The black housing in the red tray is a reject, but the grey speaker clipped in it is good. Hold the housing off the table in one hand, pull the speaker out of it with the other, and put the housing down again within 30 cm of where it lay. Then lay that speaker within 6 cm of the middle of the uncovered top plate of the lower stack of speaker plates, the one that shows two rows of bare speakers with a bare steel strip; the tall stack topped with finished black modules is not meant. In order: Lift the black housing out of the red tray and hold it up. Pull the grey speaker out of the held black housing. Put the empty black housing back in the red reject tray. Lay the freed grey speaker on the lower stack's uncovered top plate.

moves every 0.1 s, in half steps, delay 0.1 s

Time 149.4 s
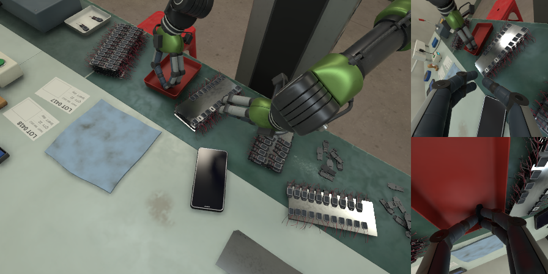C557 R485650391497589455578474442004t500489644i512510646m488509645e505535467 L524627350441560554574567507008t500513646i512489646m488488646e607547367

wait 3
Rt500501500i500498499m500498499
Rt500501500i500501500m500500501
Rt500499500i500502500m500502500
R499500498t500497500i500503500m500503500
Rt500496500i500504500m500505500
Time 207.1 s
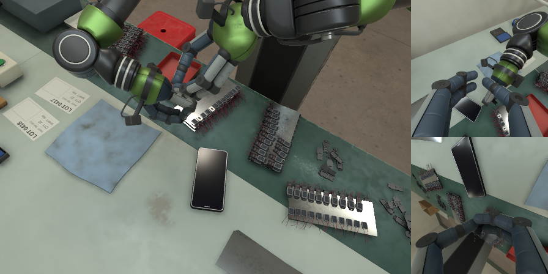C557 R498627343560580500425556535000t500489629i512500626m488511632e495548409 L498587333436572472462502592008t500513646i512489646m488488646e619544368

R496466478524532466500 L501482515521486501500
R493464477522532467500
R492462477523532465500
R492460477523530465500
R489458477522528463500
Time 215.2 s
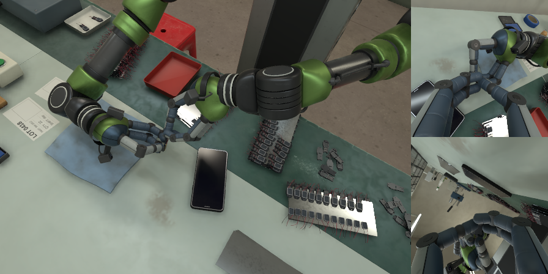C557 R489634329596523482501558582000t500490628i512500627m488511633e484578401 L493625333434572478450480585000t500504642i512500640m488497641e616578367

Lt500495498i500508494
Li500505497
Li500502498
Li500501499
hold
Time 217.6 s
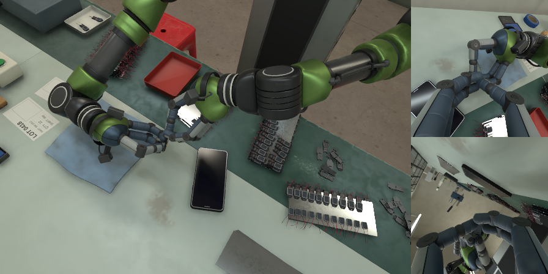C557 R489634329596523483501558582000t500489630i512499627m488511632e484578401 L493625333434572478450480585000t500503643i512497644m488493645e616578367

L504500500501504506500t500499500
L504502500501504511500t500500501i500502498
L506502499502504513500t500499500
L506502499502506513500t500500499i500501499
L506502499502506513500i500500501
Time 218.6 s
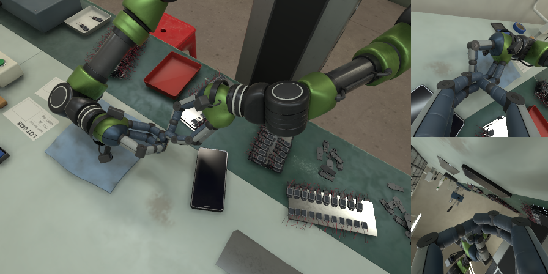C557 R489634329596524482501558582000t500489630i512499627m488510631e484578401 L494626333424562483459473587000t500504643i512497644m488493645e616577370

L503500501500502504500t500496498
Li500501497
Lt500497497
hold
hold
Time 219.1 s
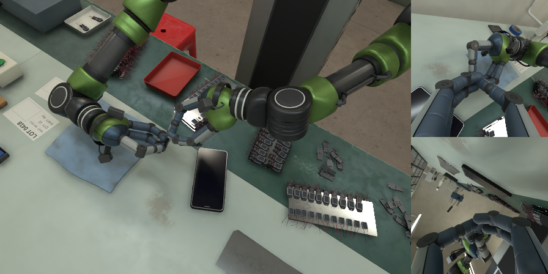C557 R489634329596524482501558582000t500489630i512499627m488510631e484578401 L494626333422560484460472588000t500502642i512497642m488493645e616577371

L502500499499502503500
L502500499501504506500
L503500501502506513500
L503500501501506517500
L503502501500508520500
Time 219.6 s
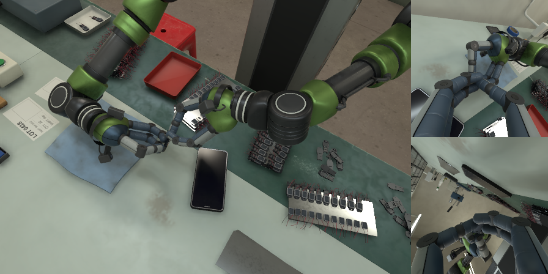C557 R489634329596524482501558582000t500489630i512499627m488510631e484578401 L494626333419556486464470588000t500502642i512497642m488493645e615577371

L504502500500508520500
L504502498500508520500
L504502498501508521500
L504502500500508522500
L504502500500508522500t500502502i500501502m500502500
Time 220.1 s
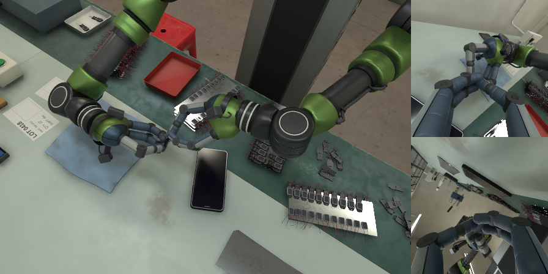C557 R489634329596524482501558582000t500489630i512499627m488510631e484578401 L494626333411545491474465590000t500502642i512497642m488493645e613578372

L504500500500506520500t500502503i500502503m500503500
L504500498501504515500t500502503i500504502m500504500
Lm500504500
L500500500500502504500t500498499i500503498m500504499
L501500502t500496497i500502496m500503498
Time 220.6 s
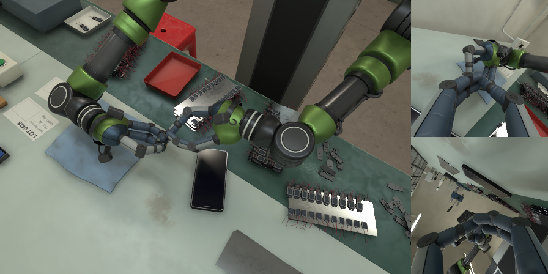C557 R489634329596524483501558582000t500489630i512499627m488510631e484578401 L495626332407536494480463591000t500506645i512499645m488495646e610578371

hold
hold
Li500499499m500498499
Lt500494496m500497500
Lt500489493
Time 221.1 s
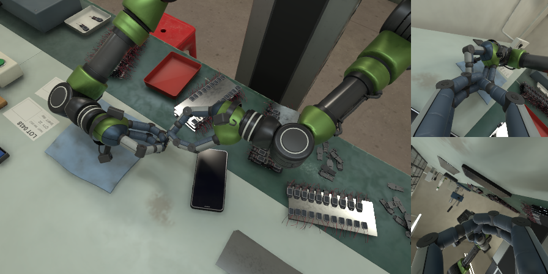C557 R489634329596524482501558582000t500488630i512499627m488510631e484578401 L494626333407536494480463591000t500504643i512496643m488493645e610578371

Lt500486490m500498501
Rt500511493m500486492 Lt500485490i500503499m500500502
Lt500486491i500506498m500503501
Lt500491496i500511497m500506501
R503500501 Lt500496500i500515495m500507499
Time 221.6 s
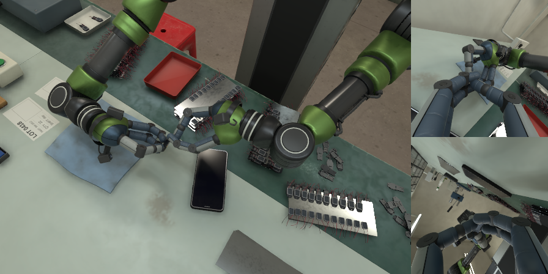C557 R489634329596524482501558582000t500488630i512499627m488510631e484578401 L495626333407536494480463591000t500493637i512493645m488491647e610578371

hold
hold
Lt500507503i500504496m500503497
Lt500512504i500503496
Lt500515505i500502496
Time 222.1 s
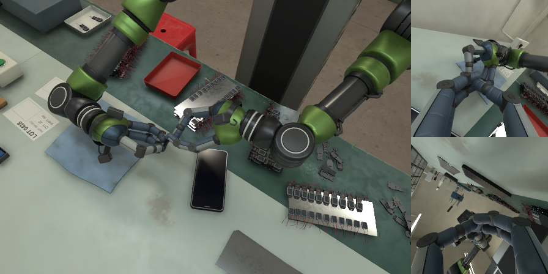C557 R489634329596523483501558582000t500489630i512499627m488511632e484578401 L495626332407536494480463591000t500498640i512495644m488493646e610578371

Rt500509494m500487492 Li500504495m500501499
Rt500509494i500499500m500486491 Lt500499500i500506495
Rt500510494m500485491 Lt500493498i500507496m500499500
Lt500492497i500506499
Lt500494498i500502502
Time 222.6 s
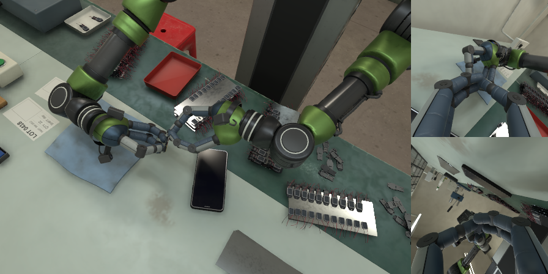C557 R489634329596523483501558582000t500489629i512499627m488511633e484578401 L494626333407536494480463591000t500505642i512498641m488494645e610578371

Lt500494498i500500502
hold
hold
Lt500507503i500494504
Lt500511503m500501500
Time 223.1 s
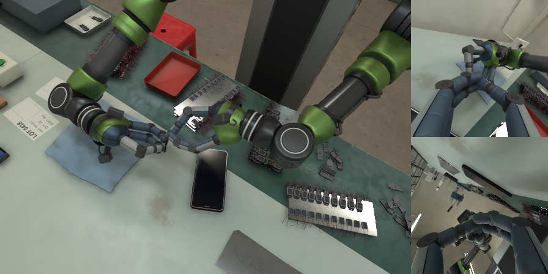C557 R489634329596523483501558582000t500489629i512499627m488511633e484578401 L495626333407536494480463591000t500504643i512495644m488493645e610578371

hold
Li500497501
Li500499500
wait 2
Rt500509495m500484489
hold
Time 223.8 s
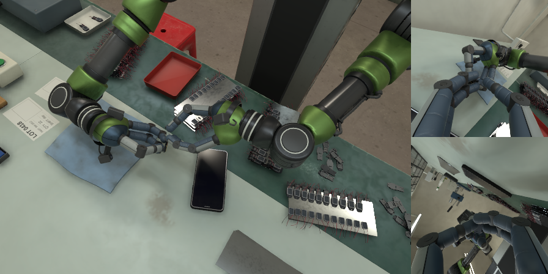C557 R489634329596523483501558582000t500489629i512499627m488511633e484578401 L494626333407536494480463591005t500514646i512490647m488494645e610578371

hold
R501498502501502502500 L503498501501498502500
R501498502500502504500 L504498503501496502500
R501498502499504507500 L505498502504492503500
R501498502501504511500 L506498504505490502500
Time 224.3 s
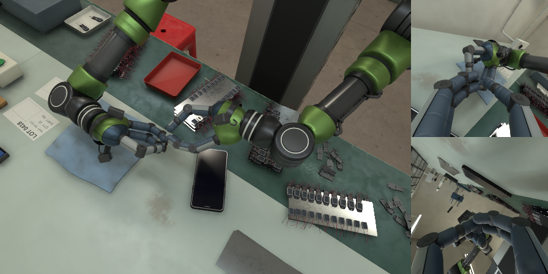C557 R489634329595525482500558582000t500489630i512499627m488511632e485578402 L495626333407535493479462590005t500514646i512490647m488494645e611578371

R499496503501506515500 L508498503510484502500
R498496501500508520500 L509498505512482503500
R499494503501508521500 L509498505514478502500
R497494504500510524500 L509498505515476504500
R497494504501510526500 L506498504517474503500
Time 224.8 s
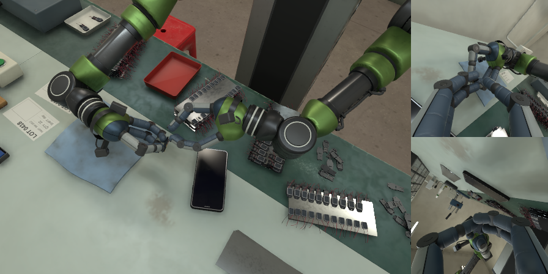C557 R489634329590537477497557582000t500489630i512499627m488511632e491580408 L496626333408535484469455584005t500514646i512490647m488494645e616577373

R497494504502512528500 L506498504520474504500
R497494504502512528500 L503500501521474503500
R499494503502512528500 L501500502523476502500
R499496503501510526500 L498502501521478501500
R499496503500508524500 L496504502521480501500
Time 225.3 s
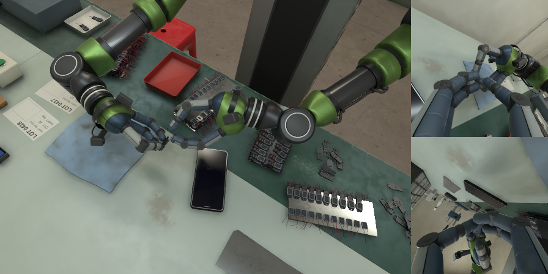C557 R488634330580553472493555583000t500489630i512499627m488511632e499581416 L496626333410536474457443570005t500514646i512490647m488494645e621576371

R499496503500508520500 L496504500518484500500
R499496503500506518500 L496502500516486501500
R501496502500506513500 L496502500512490501500
R501496502500504509500
L498500501504496500500
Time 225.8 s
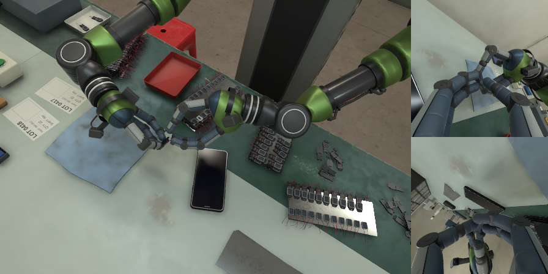C557 R487633330572562468490554584000t500489630i512499627m488511632e503581420 L495627333413538470451436560005t500514646i512490647m488494645e622575369

hold
R501500502
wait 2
L500500500
L499500498497498499500
L497500499496496500500
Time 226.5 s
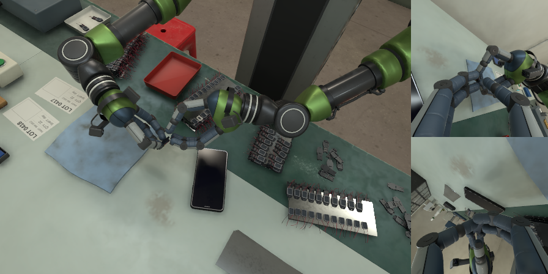C557 R487633330571562468490554584000t500489630i512499627m488511632e504581421 L495627332413539469451436558005t500514646i512490647m488494645e622576368

L497500499496494500500
L497500499496494500500
L497500499
L499500498497496499500
hold
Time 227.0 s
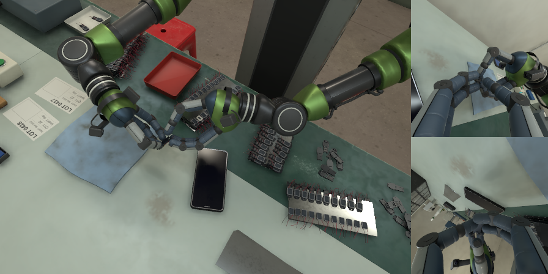C557 R487633330571562468490554584000t500489630i512499627m488511632e504581421 L494627332414538465448437558005t500514646i512490647m488494645e622576367

hold
hold
hold
Lt500495500i500510494
hold
Li500508495
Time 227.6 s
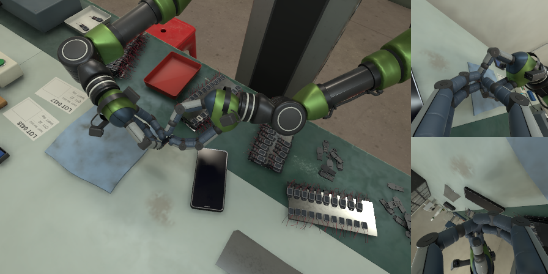C557 R487633330571562468490554584000t500489630i512499627m488511632e504581421 L494627332415538464448438558000t500511646i512498642m488494645e623576367

hold
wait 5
R501500502500498496500
R500500500500496491500
R500500500499494485500
R500500500498492481500
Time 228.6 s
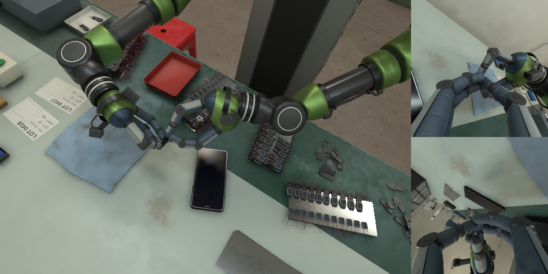C557 R487633330574560469491554584000t500489630i512499627m488511632e502581419 L494627332415538464448438558000t500510646i512500641m488494645e623576367

R500500500499492479500
R500500500498492477500 Li500502499
R502502499500492476500 L501500502t500499499i500503498
R504504500498492477500 Lt500498499i500503498
R504504500500492480500 Li500503498
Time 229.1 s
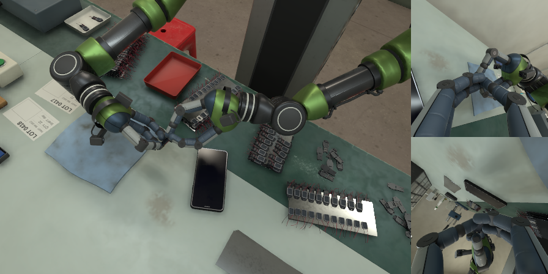C557 R488634330584547473495556583000t500489630i512499627m488511632e496581413 L494627332415538464448438558000t500509645i512501640m488494645e623576367

R504502500499494483500 Li500503499
Lt500499500
R503500501499498494500 Li500502500
Li500501500
Lt500499500m500499501
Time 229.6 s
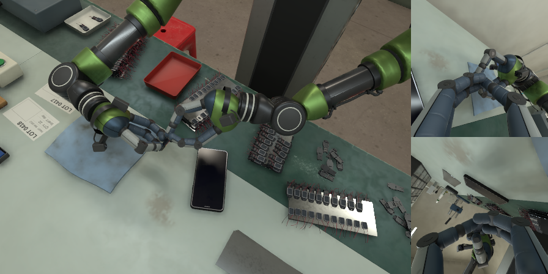C557 R488634330588540475497557582000t500489630i512499627m488511632e493580410 L494627332415538464448438558000t500509646i512502641m488494645e623576367

Li500499500
Li500499499
Lt500499499i500499499
R501500502500498496500
R503500501500496491500
R502502499499494485500
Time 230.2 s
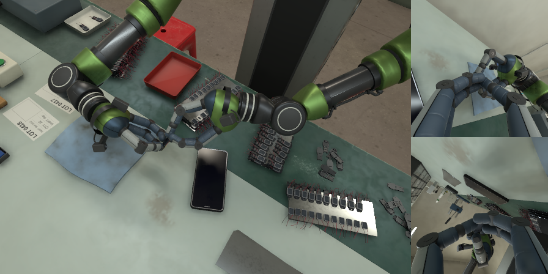C557 R488634330589539476497557582000t500489630i512499627m488511632e492580410 L494627332415538464448438558000t500509645i512500640m488494646e623576367

R504502498500492480500
R504502498498492477500
R504502500498492477500
R504502500499492479500
R504502500499492483500
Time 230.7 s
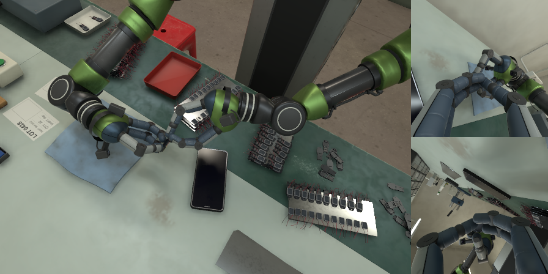C557 R489634329594526480501558582000t500488630i512499627m488511631e486578403 L494627332415538464448438558000t500509645i512500640m488494646e623576367

Rm500486491
Lt500500501i500502501m500500499
Lm500501499
Li500503501m500501499
Li500503500m500501499
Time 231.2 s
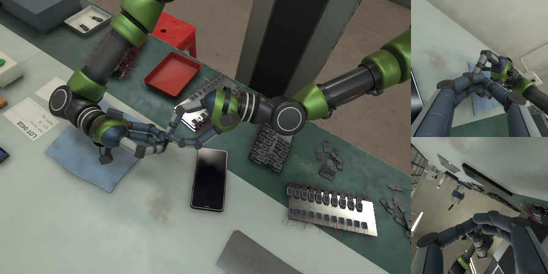C557 R489634329596521483502558581000t500488630i512499627m488511631e483577400 L494627332415538464448438558000t500510646i512501641m488494645e623576367

Lt500499499i500502499
Lt500498498i500501497
L501500502500502504500
L503500501500504509500
Rt500511493m500486492 L502500499500506513500
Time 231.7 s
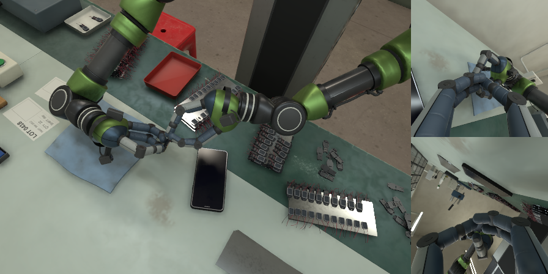C557 R489634329596521483502558582000t500488630i512499627m488511631e483577400 L494627332414537465449437559000t500509645i512502640m488494645e622576367

L502502499501506517500
L502502499500508520500
L504502500500508520500t500499501i500499501m500500501
L504502498500506518500i500498502m500501502
L504502500501504515500i500498502
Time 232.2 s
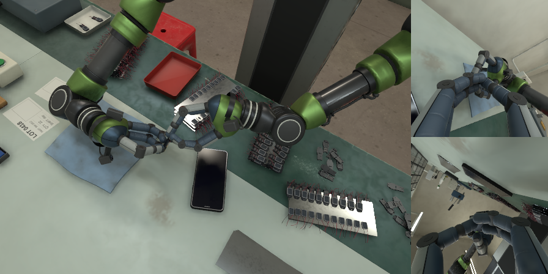C557 R489634329596521483502558582000t500488630i512499627m488511631e483577399 L495627332409527469459432561000t500510646i512501640m488493645e618577368

Lt500497500m500501502
L500500500501502506500t500496499i500500499m500501501
Lt500495497i500501499m500501499
Lt500495496m500501497
Lt500496495m500499497
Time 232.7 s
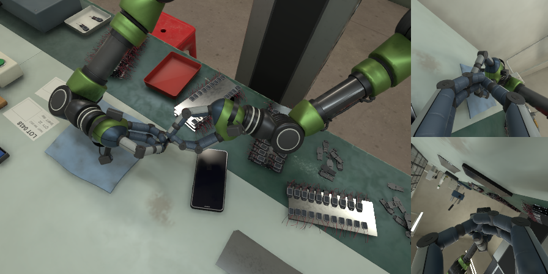C557 R489634329596521483502558582000t500488630i512499627m488511631e483577399 L495627331407522471464429561000t500509646i512500641m488493647e616577368

Li500502499m500500497
Li500491505m500502497
Lt500498500i500480507m500504498
Lt500499502i500480507m500505500
L503498501t500500504i500489503m500507501
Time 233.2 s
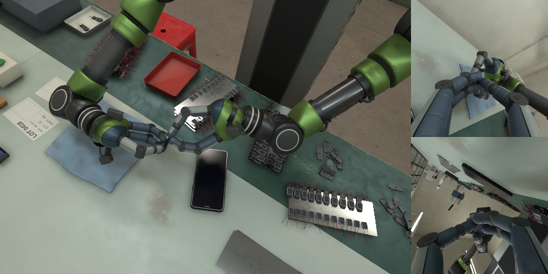C557 R489634329596521483502558582000t500488630i512499627m488511631e483577400 L495627331407522471464429561002t500509644i512488646m488493644e616577367

Lt500499504i500501499m500509500
Lt500498503i500506498m500508500
Lt500496500i500506498m500507500
Lt500495496m500504499
Lt500498495m500501497
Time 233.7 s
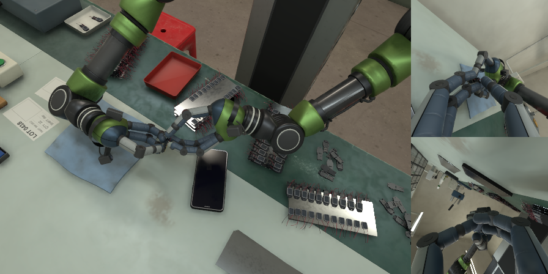C557 R489634329596521483502558582000t500488630i512499627m488511631e482577399 L495627331407522471464429561002t500510649i512487646m488497647e617577368

Lt500503496m500494499
Lt500502495m500491499
Lt500499495m500491499
Lt500496497m500493499
Lt500494501m500496500
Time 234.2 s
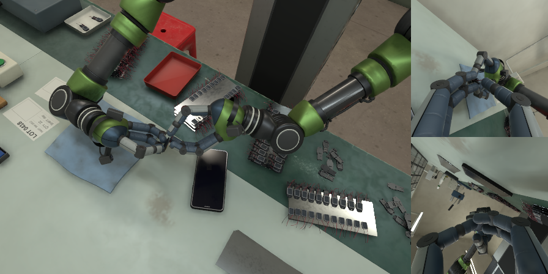C557 R489634329596521483502558582000t500488630i512499627m488511632e483577400 L495627331407522471464429561005t500511642i512487646m488490644e616577368

Rt500511492m500487493 Lm500501502
Lt500502498i500500501m500506502
Lt500507496m500509501
Lt500510496m500509501
Lt500510496m500506501
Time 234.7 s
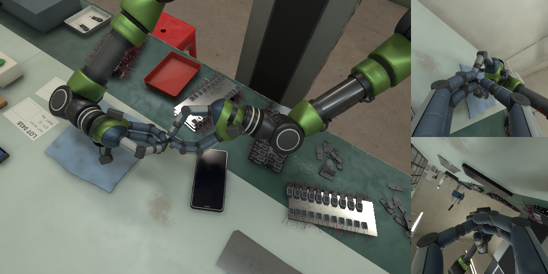C557 R489634329596521483502558582000t500489629i512499627m488511632e483577400 L495627331407522471464429561005t500513640i512487647m488494646e616577368

Lt500506499m500500501
Rt500510494m500485491 Lt500498502m500493501
Lt500494503m500491499
Lt500494503m500491499
Lm500491499
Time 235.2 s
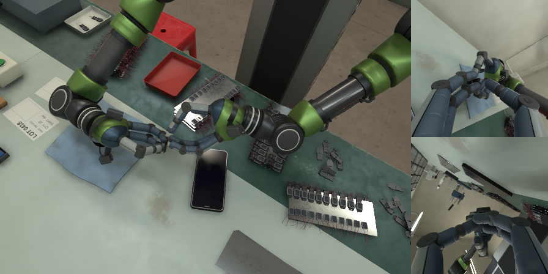C557 R489634329596521483502558582000t500490629i512499627m488512633e483577400 L495627331407522471464429561008t500515641i512487647m488493646e616577368

Lt500499501m500494500
Lt500500501m500500501
Lt500500501m500503501
hold
Rt500509495m500484490 Lt500500501
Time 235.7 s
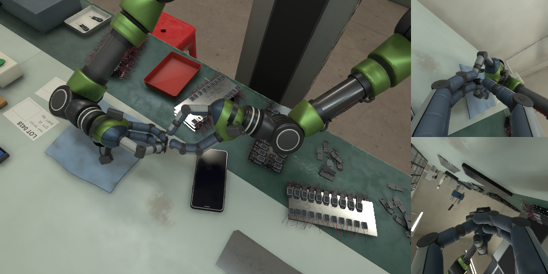C557 R489634329596521483502558582000t500490629i512499627m488512633e483577400 L495627331407522471464429561009t500514643i512487647m488488646e616577368

hold
Lt500501500m500501500
L501500502504500498500t500501499
R501498502501502502500 L501500502507498497500t500500499
R501498502501502506500 L501498502514496493500
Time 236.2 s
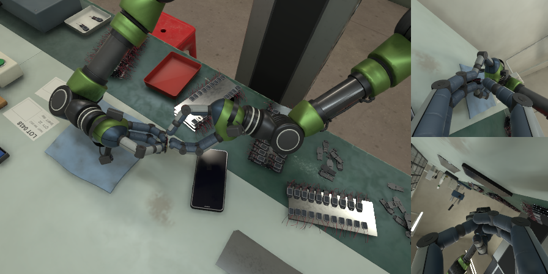C557 R489634329596521483502558582000t500489629i512499627m488511633e483577400 L495627331407523471464429560009t500514643i512487647m488490646e617577368

R501498502501504511500 L502498504521496492500
R501496502500504513500 L501496502526496490500
R499496503499504516500 L500498500530496488500
R499496503501504515500 L500498496530496488500
R499496503501504515500 L499498494530496488500t500499500
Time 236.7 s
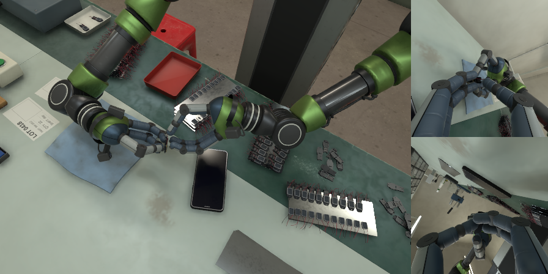C557 R489634329594528480500558582000t500489630i512499627m488511633e487579404 L495627332409533473458423548008t500514643i512487647m488490646e619576368

R501496502501504511500 L499498494523496489500
R501496502500504509500 L500498496516496492500t500497500
L501500497509498496500t500496499
R502498504 Lt500494498
R501498502498500501500 Lt500493497
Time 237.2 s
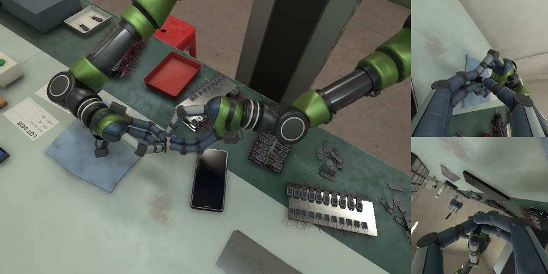C557 R489634329591534478498557582000t500488630i512499627m488510632e490580407 L495627331412541476453420537009t500515643i512487647m488490646e620576369

Lt500492496
hold
hold
L504500500t500498500
L506500499t500502502
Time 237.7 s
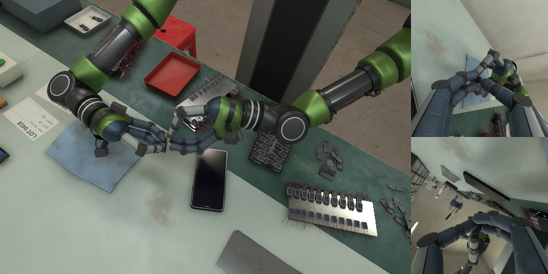C557 R489634329591535478498557582000t500488631i512499627m488510632e490580407 L495627331412541477453420536005t500510641i512487647m488490646e620576369

L509498500t500505503
R502498504 L512496501t500507504
L514492502t500507503
Rt500512492m500487492 L515488504500500500500t500505501
L517486503t500500499
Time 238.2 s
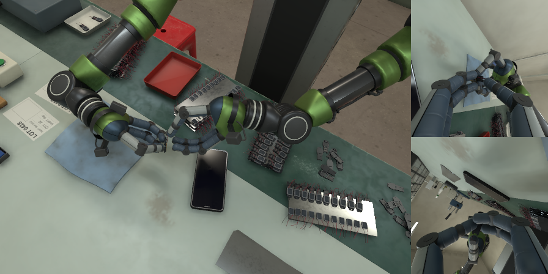C557 R489634329591534478498558582000t500488631i512499627m488510631e490580407 L497627331412542476452420536012t500518645i512487647m488490646e622575370

L518486505t500498499
L518486505t500499500
L516486506
L512490503t500501501
hold
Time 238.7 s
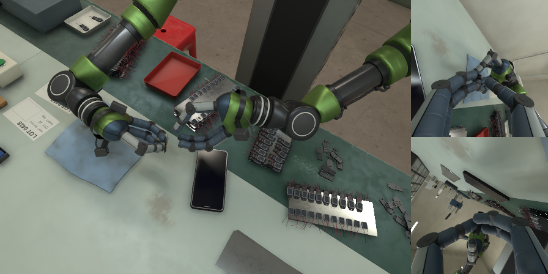C557 R489634329591534478498558582000t500488630i512499627m488510631e490580407 L500624331412542477452420536012t500518645i512487647m488490646e625574372

hold
hold
hold
Lt500503502i500497501m500497502
Lt500517504i500482504m500482505
Lt500534504i500463504m500459505
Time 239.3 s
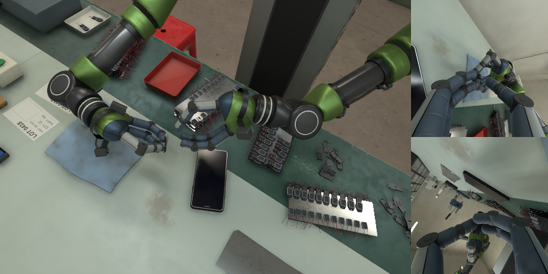C557 R489634329591534478498558582000t500488630i512499627m488510631e490580407 L500624331412542476452420536023t500524647i512482649m488485649e625574373

Lt500545500i500449500m500452501
Lt500539496i500459496m500454495
Lt500524495i500473495
hold
hold
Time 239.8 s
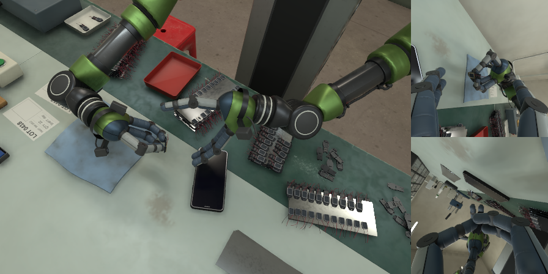C557 R489634329591534478498558582000t500488630i512499627m488510631e490580407 L500624331412542476452420536126t500574646i512428647m488428647e625574373

Rm500487493
L500498500497500499500t500492500i500508500m500508500
L499498498494500501500t500488500i500512500m500511500
L498496496485502501500t500489500i500510499m500511499
L497494493475504503500t500489500i500509499m500510499
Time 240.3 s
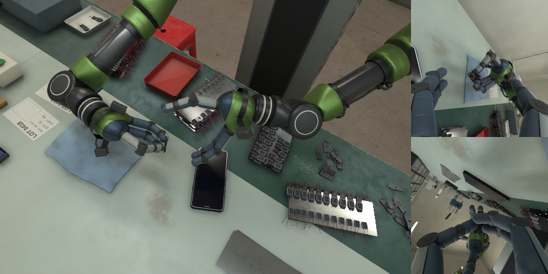C557 R489634329591534478498558582000t500489630i512499627m488511633e490580407 L500624331412541475452421538109t500564646i512438647m488438647e625574373

L495494489467506505500t500489499i500510499m500511499
L494492487462506505500t500489500i500511500m500512500
L493492486460508504500t500489500i500512500m500513500
L492492488460508504500t500488495i500512496m500513494
L493494490460508504500t500488491i500512492m500512489
